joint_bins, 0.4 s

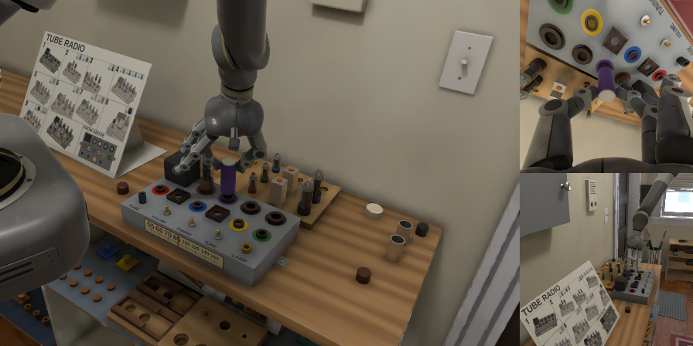R joints 15 39 32 121 -33 19 -110, 531 168 146, 12 23 -97, -78 62 5, 27, tips 0 -26 175, 30 103 173, 0 25 178, -30 99 175. Torso joints 885. Base. Camera 53 -463 610, 57 63 -52, 77 -63 7

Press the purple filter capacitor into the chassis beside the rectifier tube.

129 130 127 128 128 125 128 20 128 128 128 128 128 128 128 128 128 128 128 128 128 128 128 128
